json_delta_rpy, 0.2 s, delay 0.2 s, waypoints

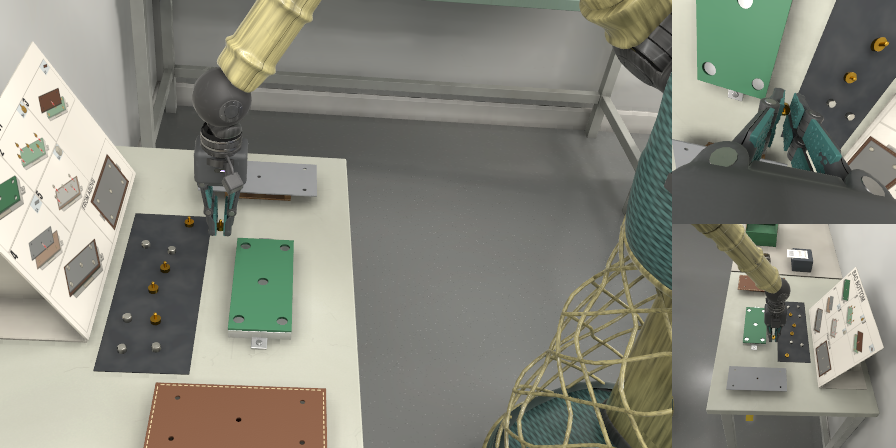R 775 -389 68, 1 -1 -100, 91 -40 1, 11. Base. Camera 1141 586 918, -40 -66 -63, -89 45 9

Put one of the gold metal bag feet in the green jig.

{"arm": {"position": {"x": -32.7, "y": 29.2, "z": -11.9}, "rotation": {"roll": 0.2, "pitch": 0.4, "yaw": 0.0}, "grip": 0.00}}
